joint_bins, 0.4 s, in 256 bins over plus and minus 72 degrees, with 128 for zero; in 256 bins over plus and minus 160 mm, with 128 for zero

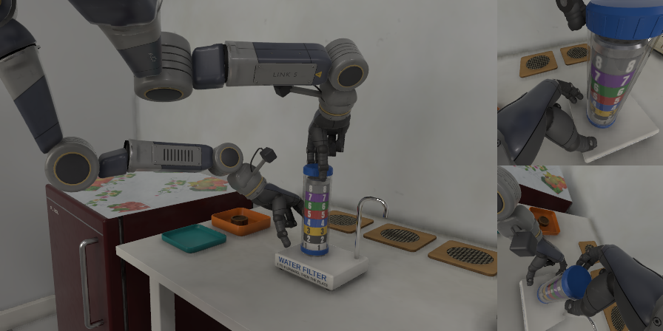R joints -41 70 83 74 -33 -84 -81, 595 -89 216, 1 0 -100, 68 74 0, 64, tips 15 7 124, 24 86 125, 6 86 125, -10 40 66, -22 39 59. L joints -15 27 -5 57 21 -39 21, 592 -47 61, -1 -54 -84, -100 0 1, 73, tips 15 -3 124, 24 -90 126, 6 -91 125, -10 -40 66, -22 -39 60. Torso joints 656. Base. Camera -76 -592 388, 67 72 -19, 73 -68 1

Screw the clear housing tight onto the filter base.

159 133 112 77 128 98 82 167 128 128 128 127 126 128 128 128 128 128 128 128 128 128 128 128 128 128 128 128 128 128 193 128 128 128 128 128 128 128 128 128 128 128 128 128 128 128 129 128 128 128
